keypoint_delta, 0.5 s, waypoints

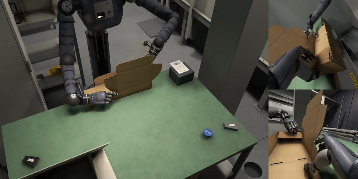R -145 1111 1035, 59 64 49, 79 -56 -23, 49, tips 19 6 126, 15 98 125, 6 43 74, -10 40 66, -22 39 60. L 53 1088 1201, -5 93 -36, 75 27 60, 47, tips 15 -17 124, 21 -78 125, 4 -79 125, -13 -76 122, -28 -78 109. Base. Camera 1150, 0 71 70, 100 0 0

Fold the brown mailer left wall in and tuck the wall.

R496496493450511529516500496t492467490i500503500m500500501r500500500l501500500 L498501498489495490517506512t501493500i500505500m500504500r500504500l500504500 B500500500
